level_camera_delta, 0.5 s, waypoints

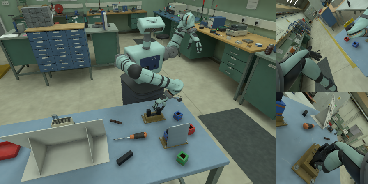R 130 715 864, -11 99 -1, -96 -11 -24, 18, tips 14 25 104, 17 55 105, 3 56 105. L 387 397 1142, 0 100 0, -48 0 87, 81, tips 13 10 103, 18 -89 104, 3 -90 105. Base. Camera 778, -1 55 84, 100 1 0

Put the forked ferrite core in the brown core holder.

R500500501500500501504t500498500i499502500m500502500 L500500500500500500500 B500500500
